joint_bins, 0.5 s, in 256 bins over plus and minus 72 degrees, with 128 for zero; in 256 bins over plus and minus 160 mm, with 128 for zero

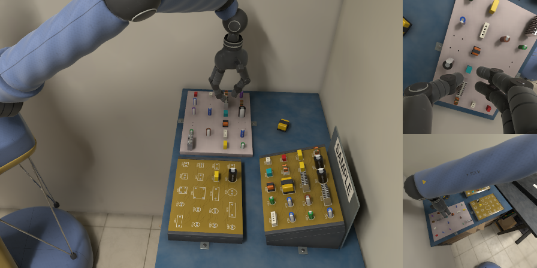R joints -27 135 13 101 -62 35 -22, 693 -577 107, -4 1 -100, -84 54 4, 21, tips 0 -23 177, 15 21 178, -15 20 178. Torso joints 548. Base. Camera -195 -1270 928, 55 50 -67, 68 -73 0

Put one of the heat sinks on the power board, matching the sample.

114 130 139 123 131 126 161 35 128 128 128 128 128 128 128 128 128 128 128 128 128
